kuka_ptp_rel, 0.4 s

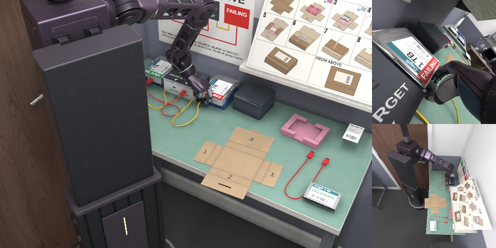R joints 36 72 -100 83 -114 64 -3, 174 -485 43, 0 1 -100, -85 -53 0, 28, tips 14 20 104, 18 62 105, 5 60 105, -9 36 47, -18 35 43. Torso joints 851. Base. Camera -996 261 1138, 65 -37 -66, -51 -86 -1

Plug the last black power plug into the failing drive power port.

PTP_REL {A1 -0.34, A2 -0.51, A3 0.48, A4 -0.38, A5 1.90, A6 0.62, A7 2.22}
GRIP(20.2)
SET_thumb({thumb_x -2.0, thumb_y 3.2, thumb_z 0.0})
SET_index({index_x 0.2, index_y -8.3, index_z -0.1})
SET_middle({middle_x 0.0, middle_y -3.8, middle_z 0.1})
SET_ring({ring_x -0.3, ring_y -1.8, ring_z 8.8})
SET_little({little_x 0.4, little_y -1.2, little_z 6.5})
